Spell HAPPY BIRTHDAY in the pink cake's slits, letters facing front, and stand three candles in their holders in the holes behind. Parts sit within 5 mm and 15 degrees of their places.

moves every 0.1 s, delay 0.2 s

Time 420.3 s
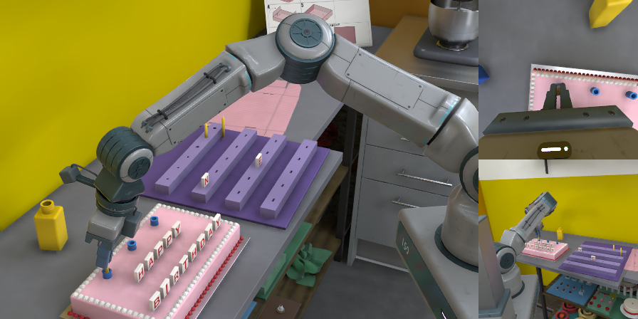C531 R442684469474596506521500598007e529602511

hold
hold
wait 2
R500500500500500499526
hold
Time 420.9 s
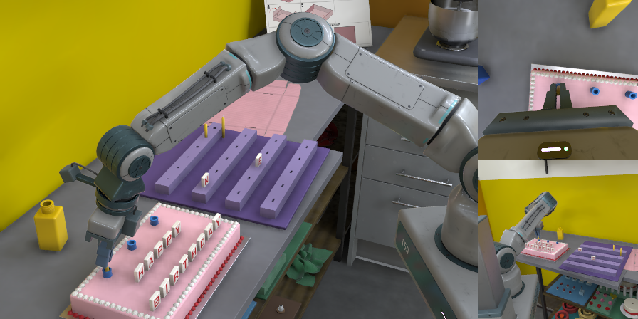C531 R443684469474596506521500598007e529601511

hold
hold
R500497500
R500493500
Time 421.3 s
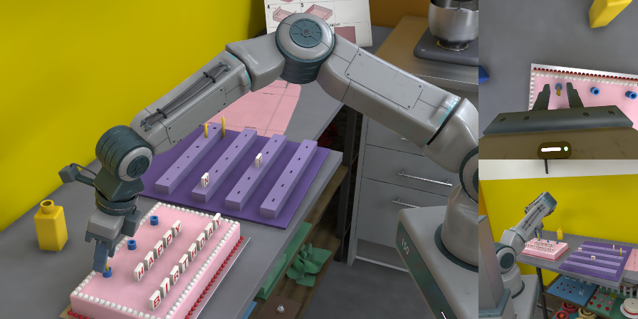C531 R443684469475597506521500598033e529602511

R500483500
R500472500
R502466509
R507467524500501500500
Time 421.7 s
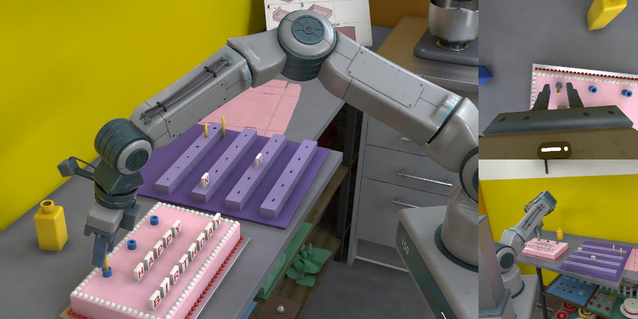C531 R443679469475597505521500598033e529600511

R511476540500502500500
R514489550500503500500
R515498555500503500500
R516503557500504500500
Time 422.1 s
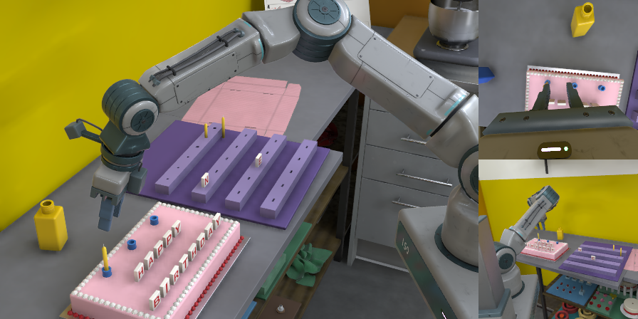C531 R446667480475597506523500597033e535594516

R516503557500504500500
R516504557500505500500
R516504557500505500500
R516504557500505500500
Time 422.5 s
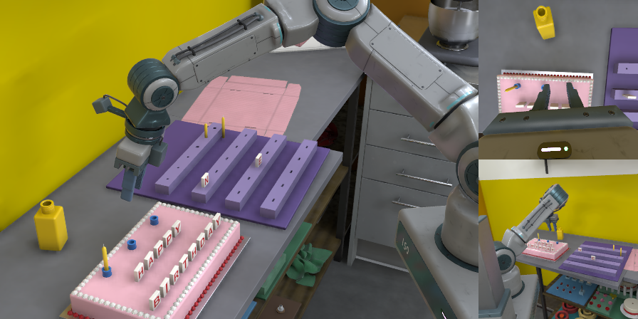C531 R452668503475596507528500596033e546591529

R516504557500505499500
R516504557500505499500
R516504557500505500500
R516504557500505500500
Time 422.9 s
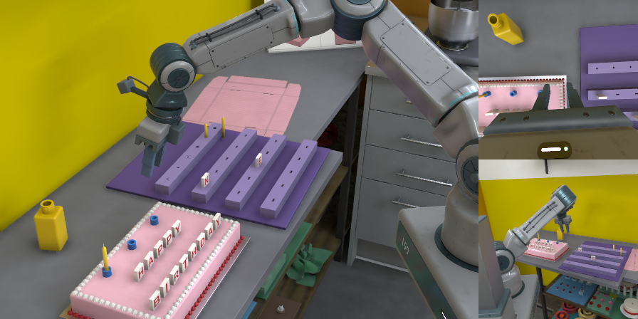C531 R458670527476597509535500594033e555592539

R516504557500505500500
R515504556500505500500
R516504557500505500500
R516504557500505500500
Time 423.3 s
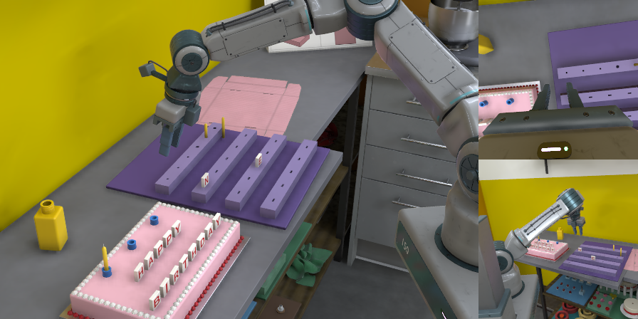C531 R464672550476597510541500591033e564595546

R516504557501505500500
R516504556501505500500
R515504556500505500500
R516504557500504500500
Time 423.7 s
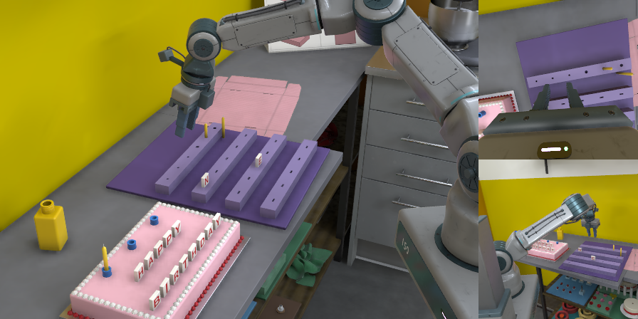C531 R471673574477597512547500588033e570599552

R515505552500504500500
R513506545
R510507535501502500500
R506508524
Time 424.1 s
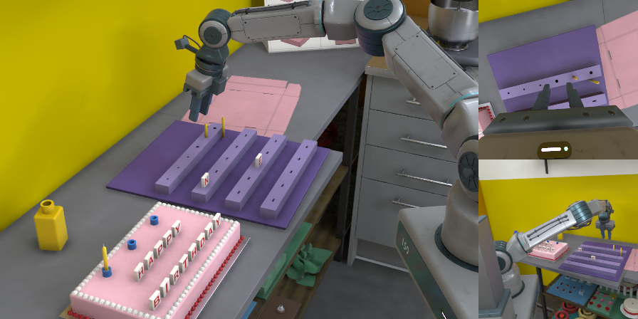C531 R477675596478597513552501585033e572607556

R504507513
R501504506
R501502502
hold
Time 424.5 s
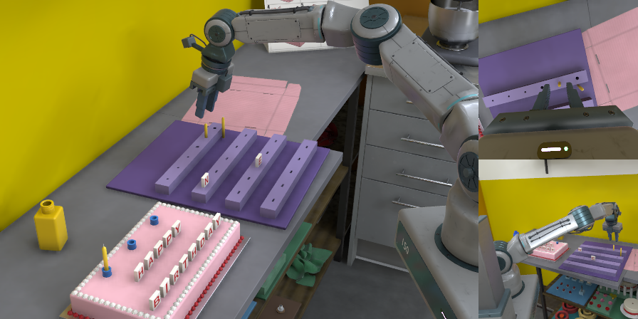C531 R479678605478597514553500585033e571612558

hold
hold
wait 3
R499505500
R499511499
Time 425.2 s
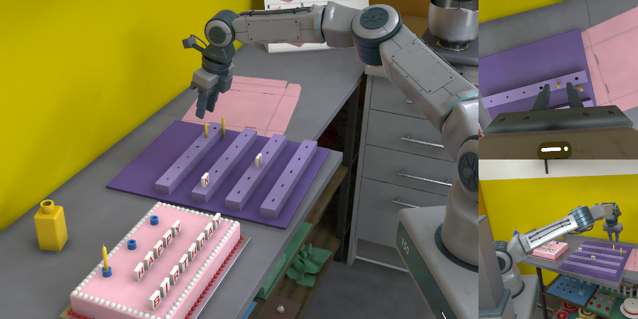C531 R479678605478597514553500585033e571612558

R500517499
R500520499
R500521500
R500520500
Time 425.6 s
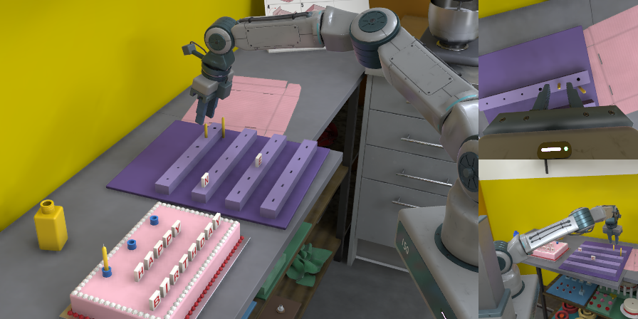C531 R479683605478597514553500585033e571614558

R500516500
R500511500
R500507500
hold
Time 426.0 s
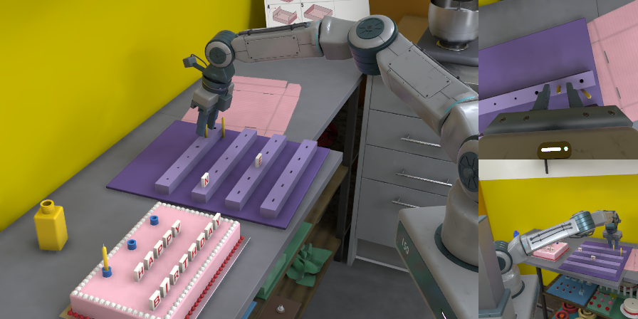C531 R479691605478597514553500585033e571618559

hold
hold
R500500500500500500468
hold
hold
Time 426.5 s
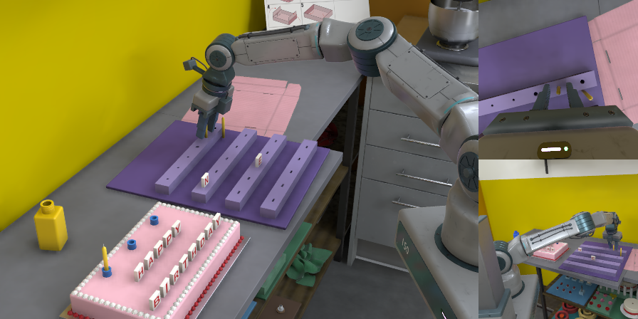C531 R479692605478596514553500585033e571619560

hold
R500499499
R500496499
R500490500
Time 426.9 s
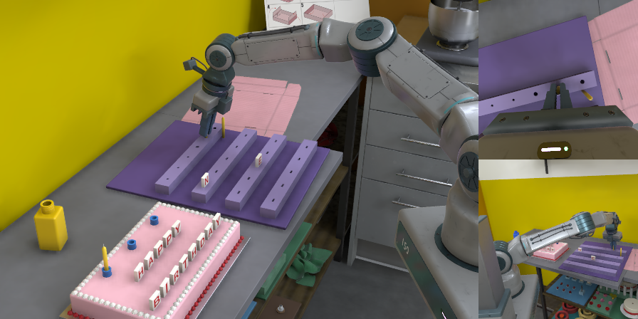C531 R479692605478596514553500585007e571619560

R500479500
R499468497
R496461487500499500500
R493461474499498500500
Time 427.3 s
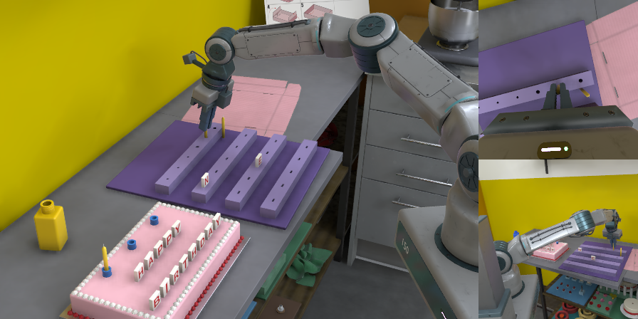C531 R479686605478596514553500585007e571617559

R490469461500497500500
R488479453500497500500
R486489448500496500500
R485495447499496500500
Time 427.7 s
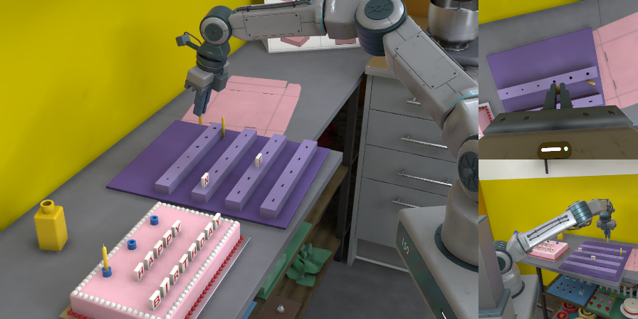C531 R476672593477596514551500586007e572607557

R486498446499496500500
R486498446500496500500
R486498446500495500500
R486499446500495500500
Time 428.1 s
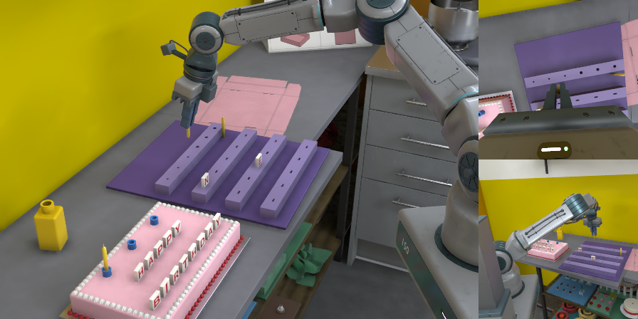C531 R471670571477597512546500589007e571599553

R486499446500495500500
R486498446500495500500
R486498447499496500500
R486498447499496500500
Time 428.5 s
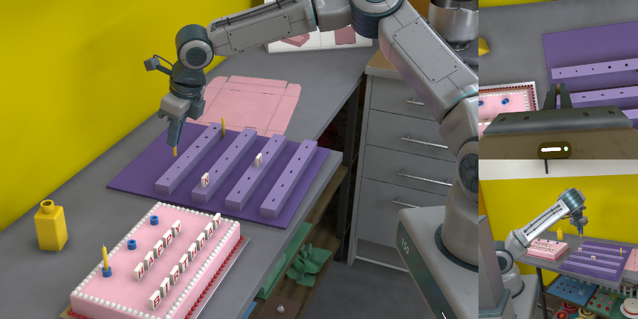C531 R465670549476596511540500592007e566594547

R486499446500495500500
R485498446500495500500
R486498446500496500500
R486498447500496500500
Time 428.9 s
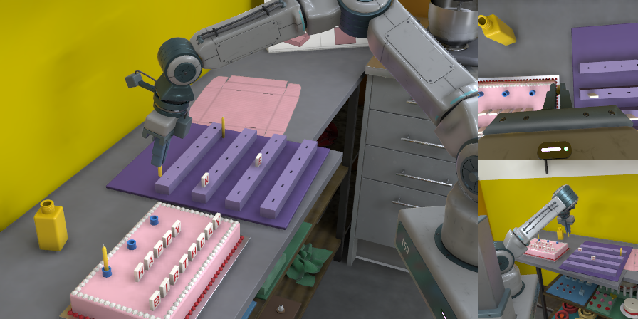C531 R460669527475597509534500594007e559591541

R486499447500496500500
R486500448499496500500
R488501453
R490502461500498500500
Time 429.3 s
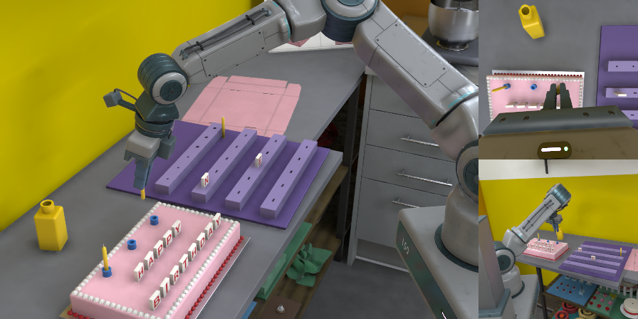C531 R454669505475597508529500596007e550590532

R493504472
R495506482500499500500
R498505491
R499503497
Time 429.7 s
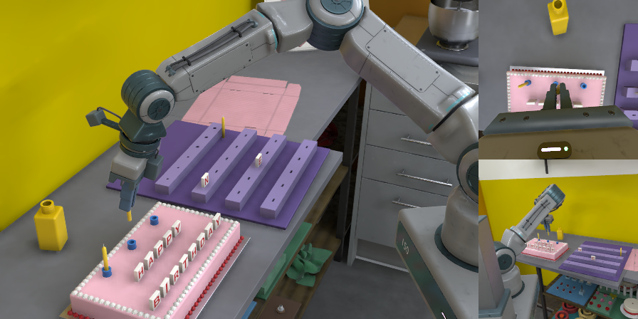C531 R450670490475597507526500596007e542592524

hold
hold
R500500500
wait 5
R502507499
R503515498
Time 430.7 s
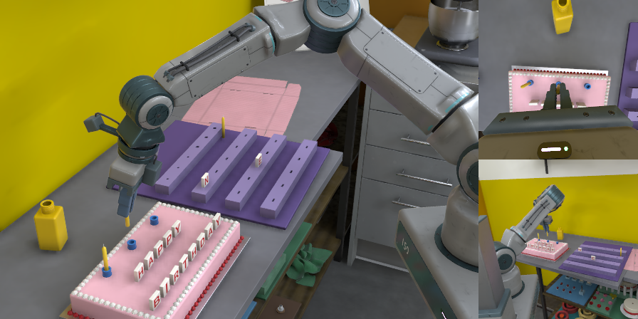C531 R450671489475597507526500597007e541592523

R503519498
R501518499
R500515500
R500512500
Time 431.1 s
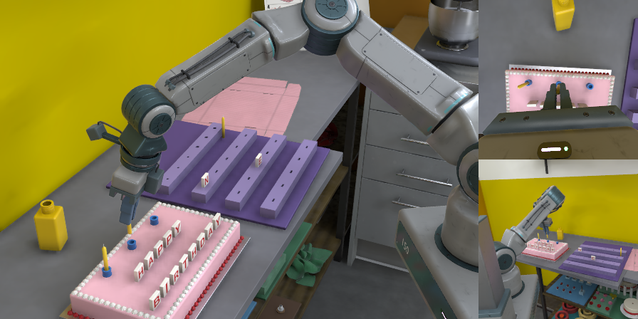C531 R451676488475597507526500597007e540594524

R501508500
R500506500
R500509500
R500511500
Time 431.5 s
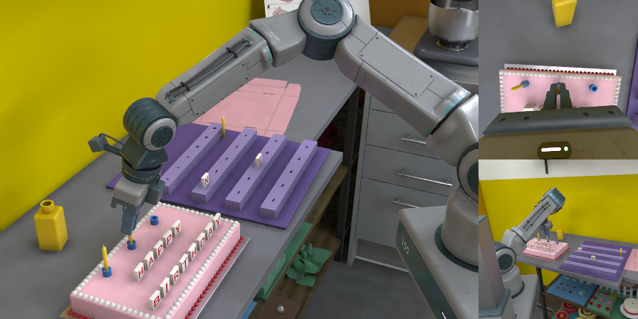C531 R451681488475597507526500597007e539596524

R500512500
R500512500
hold
hold
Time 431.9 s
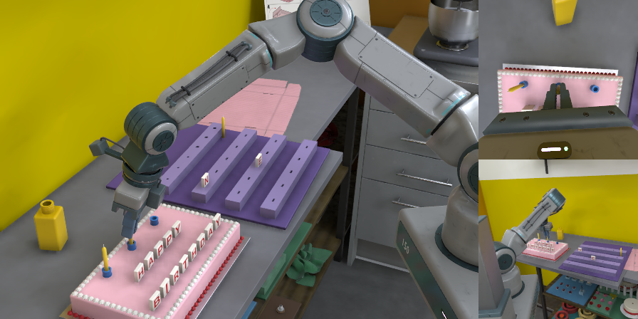C531 R451683488475596507526500597007e538597524

R500503500
R500499500
R500498500
hold
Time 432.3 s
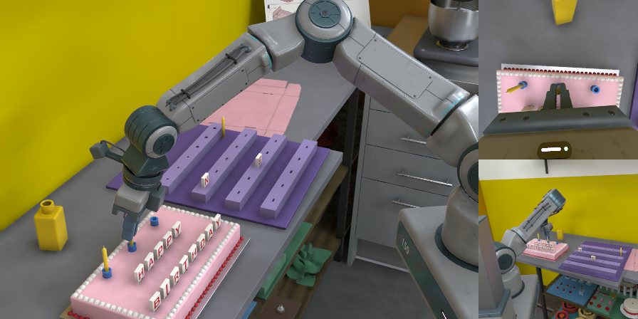C531 R451684488475596507526500597007e538597524

hold
hold
R500501500500500500526
hold
hold
